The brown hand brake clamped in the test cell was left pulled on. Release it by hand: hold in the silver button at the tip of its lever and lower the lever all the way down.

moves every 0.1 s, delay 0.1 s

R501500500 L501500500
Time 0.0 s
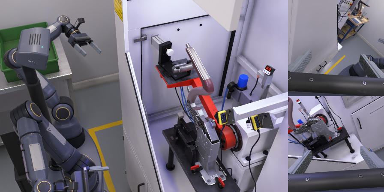C542 R467750404589532533520537409110e386714455 L432728579570537439452460422110e345717553

R504499500499499499500 L503498496500499498500
R508499501498498497496 L506494490501498495489
R514498502496496494500 L510490482502497490500
R519496504493494491492 L515487475503496486478
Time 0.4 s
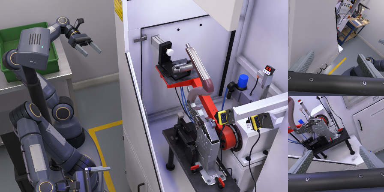C542 R470750405589530534523535409106e386714454 L434727576573533440452464420099e344718552

R522495506492494489500 L517485471504495484500
R523494508492494489493 L518484470505494483470
R523493509492493490500 L519484470505494483500
R523492511491493489492 L521484468506495482470
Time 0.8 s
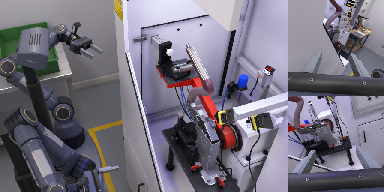C542 R479747408590520540536519409091e383715447 L442720564584518448451481415056e335724546

R523491513491493489500 L521485468506495483500
R522490515491493490492 L521485470506494485470
R521489516491493490500 L520487472507494486500
R521488517491494490496 L520488473507495487481
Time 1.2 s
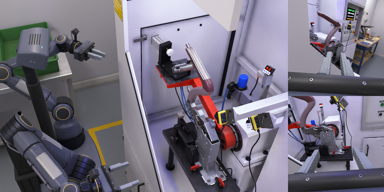C542 R489743414587512547548500412075e383716439 L451714550590502456456501410012e330730544

R521487520490494489500 L521488474507495488500e499503515
R520487522490494490500 L522489476507494490500e503499518
R520486523490493490500 L521490478506494491500e507496519
R520485523490494490500 L521491480506494492500e511493522
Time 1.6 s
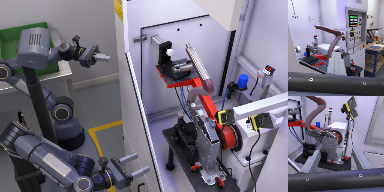C542 R498738423584507554554479419071e384716432 L460709539593491464465518408000e330731549

R519485524490494490500 L520492483505494494500
R518484526490494490500 L518493486504495495500
R519483528490495490500 L515493489504495496500
R519483529490495490500 L513495493503496497500
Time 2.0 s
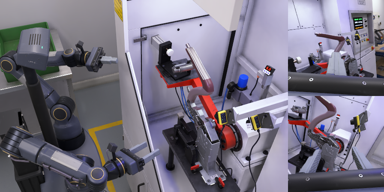C542 R506731434579503561557458429071e387716425 L468706532594485470475527407000e336727560

R518482530490495490500 L511497493502497498500
R518482532490496490500 L510498494502497499500e524497530
R519481532490496489500 L517494492503494498500e529489518
R519482532490496489500 L528491489505491498500e539478505
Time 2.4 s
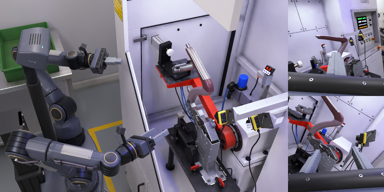C542 R513724446576502566554442439071e393714420 L473704529595484474480531407000e346726575

R519482532490497490500 L539488488505487498500
R519482533490497490500 L546486491503484499500
R519481535490497488500 L552485497501482501500
R520482535490498488500 L552486505499482503500
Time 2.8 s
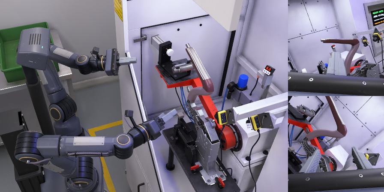C542 R523715463572500570545423455071e402711416 L492699525598484495501538407000e366713572

R520481536490498488500 L550487511497483504500
R520482536490498488500 L548487516495483505500
R519484534492498488500 L542488517495484504500
R518486530493499489500 L535489516495487504500
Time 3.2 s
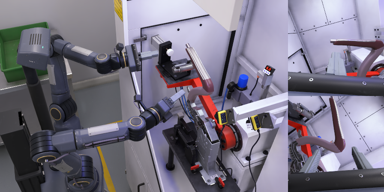C542 R532707478569498572531410469071e415709415 L514693530597491521523534409000e390705562

R514489524494499491500 L526491514495490503500
R510491518496499493500 L518493511496493502500
R505494510498500495500 L509496506498496500500
R501497504 L502497503499498500500
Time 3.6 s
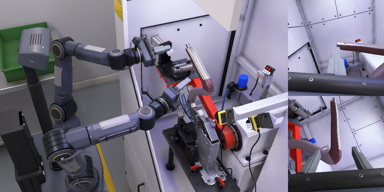C542 R539703488568496573520405476071e426707415 L525690535594497535534529411000e404704555

hold
hold
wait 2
R498499500
R497498500 L497499500
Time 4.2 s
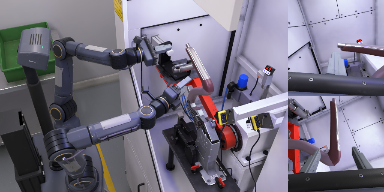C542 R539703489568495573518405476071e427707415 L526690535593497536535529411000e405704555

L497498500
hold
hold
R500499503 L500499501
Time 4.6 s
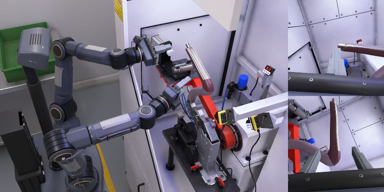C542 R539703488568495573518405476071e427707415 L526689535593497536535529411000e405704555

R509499515 L509499507
R520498529501500500500 L519498513501500500500
R527498538501499501500 L526498517
R529498540501499501500 L527498517501500500500
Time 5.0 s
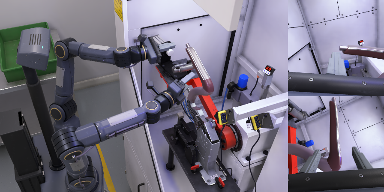C542 R545702497568495573519405476071e434707417 L532689539593497536535530411000e408705554

R528497537 L526497516
R524496533501500500460 L523497512501500500500
R517496524501500499460 L516498507
R512497515500500499460 L511499503
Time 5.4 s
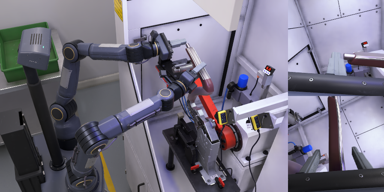C542 R557702513567495574520405475071e452708423 L543688545593497536535531412000e416707553

R505498506500500500460 L506501498
R500498502500501500460 L502501493
R498498500500500500463 L501502491
L501502492
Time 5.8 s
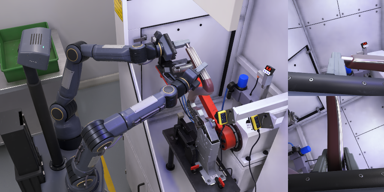C542 R560701515568494574520405475034e457709426 L546689544593497536535531412000e420708551

R498499500500500500500 L502502492
L502503491
R497499501 L501503491
L501502491
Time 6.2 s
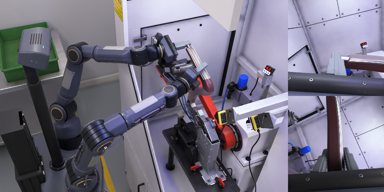C542 R560701515567494574520405475033e457709426 L547690543593497537536531412000e422708550

L501502491500501500500
hold
hold
hold
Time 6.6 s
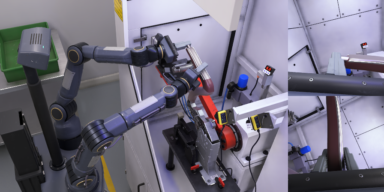C542 R560701515568494573520405475033e457709426 L547690542593496538537531412000e422708549

R495501505499500499500 L499506496498501501500
R494504509497500499500 L497510501497501501500
R492507514495499498500 L496515506495500501500
R491509517494499498500 L495518509493499502500
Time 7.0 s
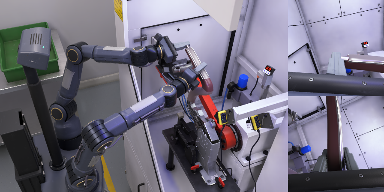C542 R560703517568495573518404477033e457709427 L546692545592498539538528412000e421708550

R490510518494499498500 L494521511492499502500
R490511518493499498500 L494522510492499502500
R490512518493499498500 L494522510492499502500
R490512518493499498500 L494522509492499502500
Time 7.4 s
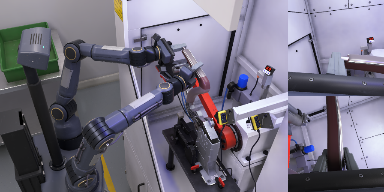C542 R557707524568500573515402486033e458709429 L543700552591504542541518411000e418707554

R490513517493499498500 L494522508492500502500
R490513517494499498500 L494522507492500502500
R490512515494499498500 L495520506493500502500
R492510513495498499500 L497516503494501502500
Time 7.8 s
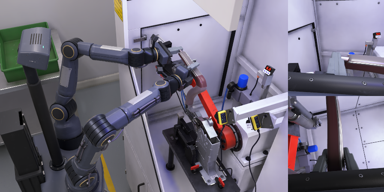C542 R555713530568504573511401495033e459708432 L541708559589510544544509410000e414707557

R492508511496498499500 L497513500496501501500
R493506509497499499500 L498510498497501500500
R494504506 L499506495
hold
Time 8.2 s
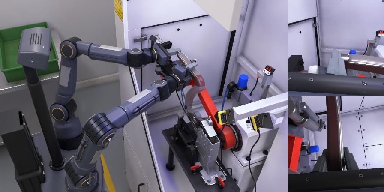C542 R554715532568505573509400498033e459708434 L539712562589512544544504410000e412707558

hold
R496502503499498501538 L497501503501502502500
R497499501500498501500 L494497509
R497499500500499501500 L488495505501501501500
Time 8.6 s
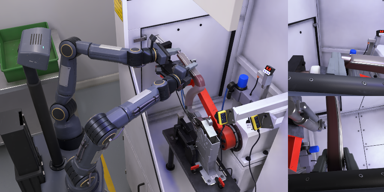C542 R554715532568505573509400498033e459708433 L539712563589513543543505410000e411707559

L483495497
L478495491
R497502498 L474496487500500500540
R491500490 L473493483500500500540
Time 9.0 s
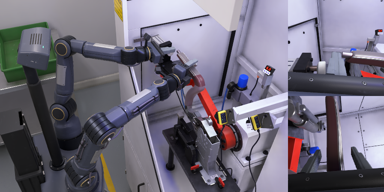C542 R553714532567505574510401498071e458708434 L531710561589513543543506410000e405706560

R482498480 L473490479500500500540
R473497471 L473489475500500500540
R467497464 L475488474500500500540
R466497463 L480489477500499501540
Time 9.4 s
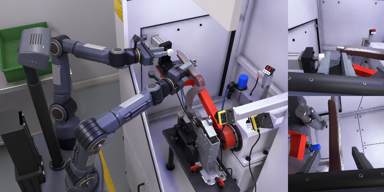C542 R544714523567505574510401498071e451707426 L520706552590513543542506410031e398705561

R468498466 L484490481500499500534
R476499474 L489493485500500500500
R484500484 L492495490
R492501492 L495497495
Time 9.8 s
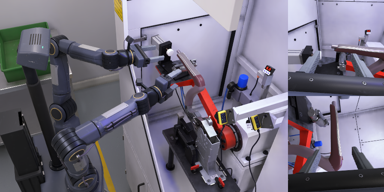C542 R532713510567505574510401498071e435707416 L514703544589513543543507410072e396705560

R497500498
hold
L499499500
hold
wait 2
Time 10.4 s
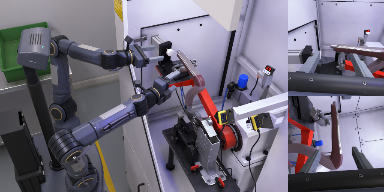C542 R531713508567506574510401498071e433708414 L513702543589513543543506410072e396705560

L499499499
hold
hold
hold
hold
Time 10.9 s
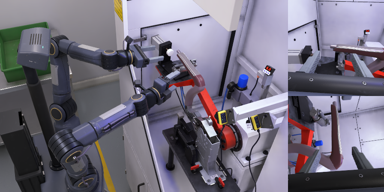C542 R531713508567506574510401498071e433708414 L514702543589513543543507410072e396705560

hold
hold
hold
hold
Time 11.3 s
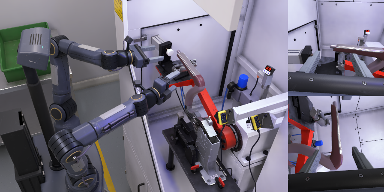C542 R531713508567506574510401498071e433708414 L514702543589513543543507410072e396705560

hold
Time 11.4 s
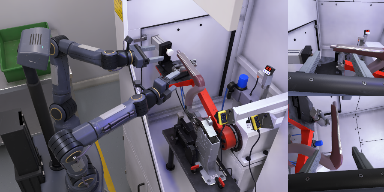C542 R531713508567506574510401498071e433708414 L514702543589513543543506410072e396705560

hold
hold
hold
hold
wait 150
done
